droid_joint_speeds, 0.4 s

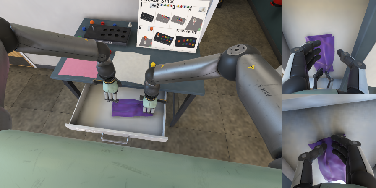R joints 79 2 -123 81 -55 -7 -9, 461 8 725, 2 0 -100, -100 1 -2, 10, tips 0 -14 143, 23 14 146, 0 14 146, -23 15 146. L joints 88 37 -120 101 -60 -7 -29, 480 214 801, -1 0 -100, 100 -1 -1, 44, tips 0 32 145, 23 -30 147, 0 -30 147, -23 -31 147. Torso joints 767. Base. Head 8 60. Camera 121 11 1476, 49 7 -87, 14 -99 0

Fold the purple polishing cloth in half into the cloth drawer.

[0.00, -0.01, 0.00, -0.07, -0.01, 0.06, -0.05, 0.48, 0.000, -0.049, -0.004, 0.000, 0.049, -0.005, 0.000, 0.048, -0.003, 0.000, 0.048, -0.006, 0.00, 0.00, 0.00, 0.00, 0.00, 0.00, 0.00, 0.64, 0.000, 0.000, 0.000, 0.000, 0.000, 0.000, 0.000, 0.000, 0.000, 0.000, 0.000, 0.000, 0.000, 0.000, 0.000, 0.000, 0.00, 0.00]
